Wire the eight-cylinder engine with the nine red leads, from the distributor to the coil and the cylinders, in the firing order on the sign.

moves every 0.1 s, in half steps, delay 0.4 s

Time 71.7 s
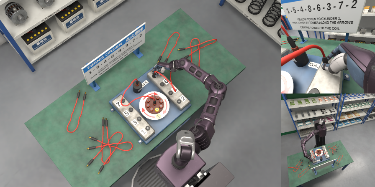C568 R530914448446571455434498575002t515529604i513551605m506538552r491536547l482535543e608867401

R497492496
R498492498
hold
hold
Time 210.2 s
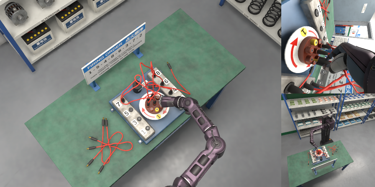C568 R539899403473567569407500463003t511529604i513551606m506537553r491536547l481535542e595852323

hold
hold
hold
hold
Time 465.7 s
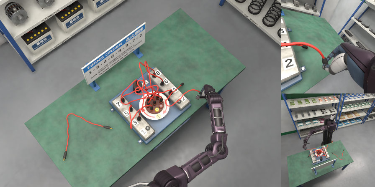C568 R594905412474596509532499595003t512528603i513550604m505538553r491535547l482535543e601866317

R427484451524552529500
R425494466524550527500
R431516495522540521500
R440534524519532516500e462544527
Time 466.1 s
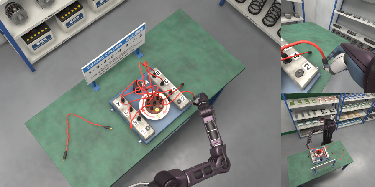C568 R583900401462587531562499578003t512528603i513550604m505538553r491535547l482535543e603876304

R452544539513522509500
R465540538508514506500
R480524526
R492510510
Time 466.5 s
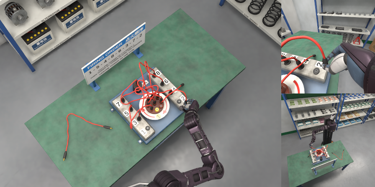C568 R570902399462575554582499558003t512528603i513550604m505538553r491535547l482535543e596888303

hold
hold
hold
hold
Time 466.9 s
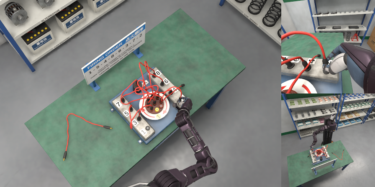C568 R566907405464572559585500552003t512528603i513550604m505538553r491535547l482535543e592891307

R498510499
R499520498
R499526498t505524489r500501499
R500522500
hold
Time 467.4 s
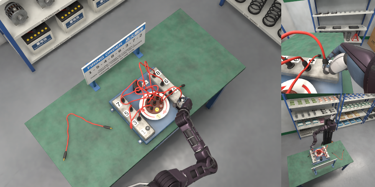C568 R566908405464572559585500553003t512528603i513550604m505538553r491535547l482535543e592891307

R498508499
hold
hold
R496514499t503522490i505477488
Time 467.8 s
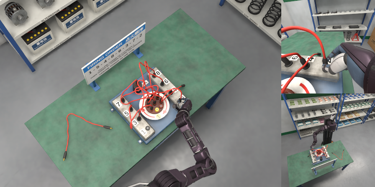C568 R566911405464572559585500553003t514528603i513550604m505538553r491536547l482535542e591893306

R495524497t503521491i505478489
R493530498e497508495
R493532496t502520492i504479490e497506495
R495530497
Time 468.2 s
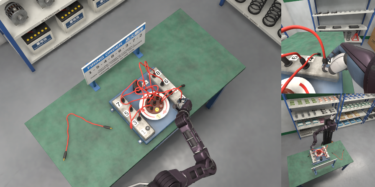C568 R566912405464572559585500553003t514528603i513550604m505538553r491536547l482535542e591893306

R495528497t500520492i504480492
hold
hold
hold
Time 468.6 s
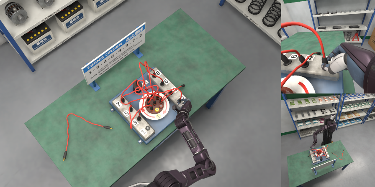C568 R566914404464571560585499552003t517529603i514550604m506538553r491536547l482535542e591894305

R496512499
R498504499
R498496501
R498492501
R498492501
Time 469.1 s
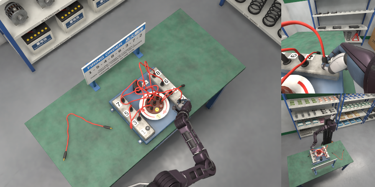C568 R566914404464571560585499553002t517529603i513551604m506538553r491536547l482535542e591894305

hold
hold
hold
Rt502514495i503486495
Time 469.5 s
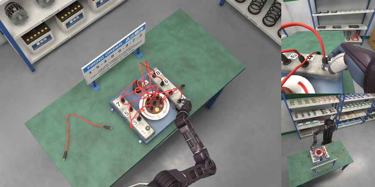C568 R566914405464572559585500552003t515528604i513550605m506538553r491536547l482535542e591893306

Rt501504499i501496499
Rt500499500i500501500
Rt500497500i499502500
hold
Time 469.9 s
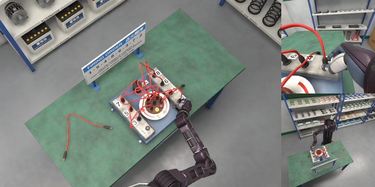C568 R566913405464572559585500552003t514529604i513551605m506538553r491536547l482535542e591893306

hold
R501496496
R508480481
R519462468
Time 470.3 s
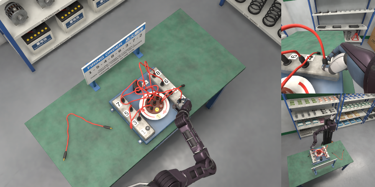C568 R566913405464572559585500553007t513526604i513553605m506538553r491536547l482535542e591893306

R534446456497492497500t500499500m500500503r500500501l500499501e538468465
R545440457492482494500t500495501i500504500m500500504r500498505l500498504
R549450473484466488500t499495501i500505500m500499503r500499504l500499503
R547464492479454485500m500499505r500498504l501499505
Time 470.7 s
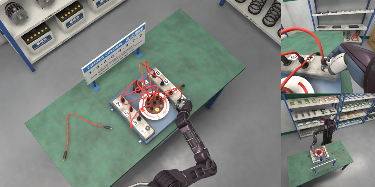C568 R568910402464572559585500553008t514525604i513553605m506538553r491536547l482535542e593892303

R545478507480446480500m500500504r500499504e530442505
R543484514482446478500r500499504l500500502e513464517
R539490517483444475500m500500502r500500503l500500501e503476528
R536494518485444473500m500500502l500500501e498480538
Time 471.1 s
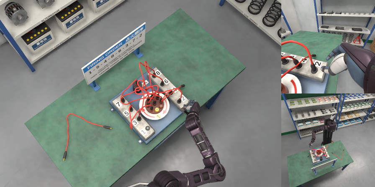C568 R577901396459579545574500568014t513521605i513558605m506537557r491535551l482534546e602881298

R534496520489444472500l500499502e495480543
R534498520490446471500m500500502l500500501
R534498518492446471500l500500501
R533498516494446470500
